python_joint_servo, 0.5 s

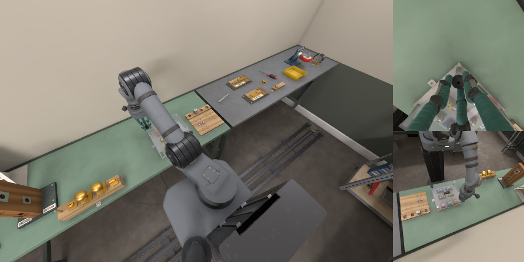R joints -16 8 54 83 -13 50 86, 643 100 93, -1 0 -100, 100 -3 -1, 26. Torso joints 826. Base. Camera -1 129 840, 47 -32 -82, -56 -83 0
arm.servo_j([-0.274, 0.142, 0.942, 1.452, -0.228, 0.877, 1.496])
arm.gripper.move(0.026)
torso.move(0.826)
base.move(0.000, 0.000, 0.000)

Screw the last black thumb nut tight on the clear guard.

arm.servo_j([-0.361, 0.259, 0.955, 1.423, -0.239, 0.903, 2.137])
arm.gripper.move(0.023)
